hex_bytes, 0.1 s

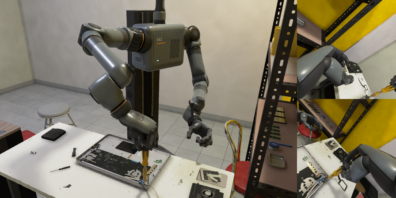R -7 409 598, 5 100 0, 98 -5 -17, 7, tips 17 30 123, 25 62 124, 6 45 63, -14 43 56. L 196 501 794, -56 4 -83, -83 -9 55, 40, tips 16 -18 123, 26 -75 124, 6 -75 124, -13 -40 67. Camera 582, 0 38 92, 100 -1 0

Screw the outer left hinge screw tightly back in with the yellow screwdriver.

80480080A800800800FFF800800800800800800800800800800800800800800800800800800948800800800800800800800800800800800800
